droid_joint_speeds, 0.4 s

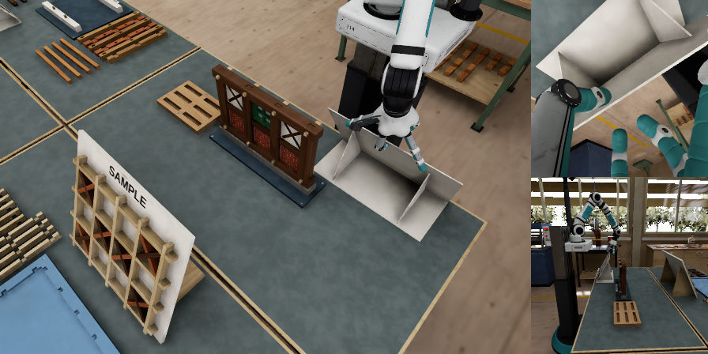R joints -32 27 119 14 51 -158, 362 241 294, -34 1 -94, -94 1 34, 40, tips 0 -28 147, 112 -37 129, 16 23 146, -16 23 147, -113 -37 129. Torso joints 884. Base. Camera 1068 437 1007, -43 -40 -81, -68 74 -1

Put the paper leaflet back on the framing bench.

[0.01, -0.28, -0.04, -0.05, 0.31, 0.08, 0.74, 0.000, 0.000, 0.000, 0.000, 0.000, 0.000, 0.000, 0.000, 0.000, 0.000, 0.000, 0.000, 0.000, 0.000, 0.000, 0.000, 0.000, 0.000, 0.000]
